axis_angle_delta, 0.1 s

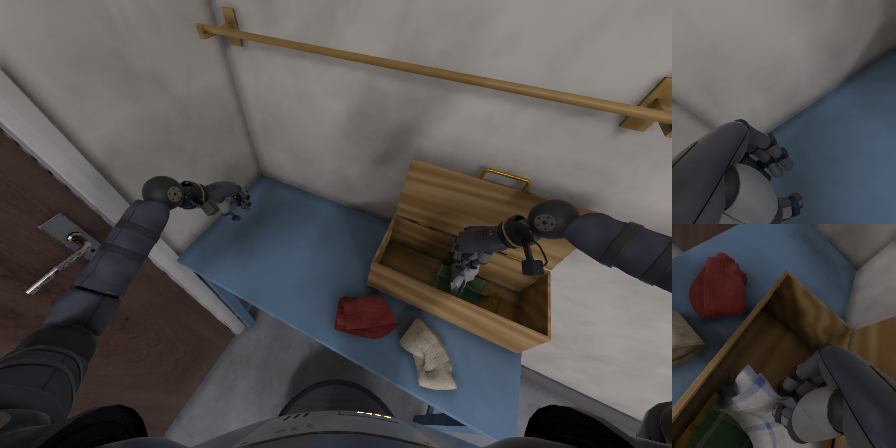R 433 -324 147, -8 -16 -98, 45 88 -17, 0, tips 14 43 122, 20 55 126, 4 53 125, -13 48 122, -28 50 110. L 604 273 158, 8 -14 -99, -88 45 -14, 24, tips 15 -27 124, 21 -66 125, 4 -66 126, -13 -66 122, -28 -69 109. Base. Head 0 52. Camera 125 0 715, 61 0 -79, 0 -100 0

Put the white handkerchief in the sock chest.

right position: 0.4 0.7 -1.2; rotation: -0.89 0.45 0.00 1.1; thumb: 0.3 1.8 -0.8; index: 0.0 -1.4 -0.6; middle: 0.1 -0.5 -0.2; ring: 0.0 0.0 0.0; little: 0.0 0.0 0.0
left position: 0.0 0.0 0.0; gripper: 2.4; thumb: 0.0 0.1 0.1; index: 0.0 0.0 0.0; middle: 0.0 0.0 0.0; ring: 0.0 0.0 0.0; little: 0.0 0.0 0.0
base: 0.0 0.0 0.0
